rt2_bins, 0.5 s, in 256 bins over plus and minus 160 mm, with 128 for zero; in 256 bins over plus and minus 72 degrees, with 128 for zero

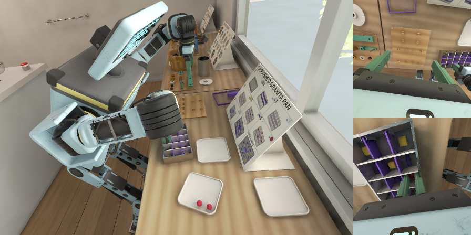R 297 -23 33, 0 1 -100, -96 -28 0, 15. L 391 301 257, 1 0 -100, 0 -100 0, 110. Base. Camera 527 -634 659, -21 77 -60, 98 16 -13

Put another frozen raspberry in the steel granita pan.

0 135 116 160 128 128 129 220 128 128 128 128 128 128 0 128 128 128
